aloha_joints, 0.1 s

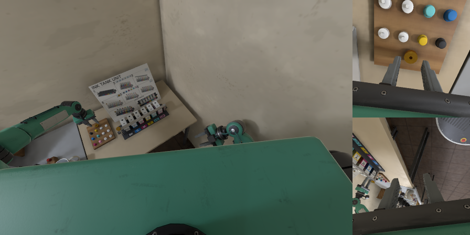R joints -21 24 -4 130 -120 87 -101, 316 -159 185, 4 67 -74, -82 -40 -41, 44. L joints 47 57 -76 65 79 -60 -144, 560 550 59, -1 -1 -100, -47 88 0, 38. Torso joints 854. Base. Head -6 61. Camera 120 -5 827, 49 -5 -87, -11 -99 0
[0.815, 1.003, -1.324, 1.141, 1.377, -1.051, -2.515, 0.34, -0.361, 0.414, -0.077, 2.265, -2.103, 1.510, -1.767, 0.40, 0.854, 0.000, 0.000, 0.000, -0.106, 1.058]

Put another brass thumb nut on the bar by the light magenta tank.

[0.814, 0.999, -1.326, 1.140, 1.367, -1.047, -2.503, 0.34, -0.362, 0.414, -0.077, 2.265, -2.102, 1.511, -1.766, 0.40, 0.854, 0.000, 0.000, 0.000, -0.104, 1.058]
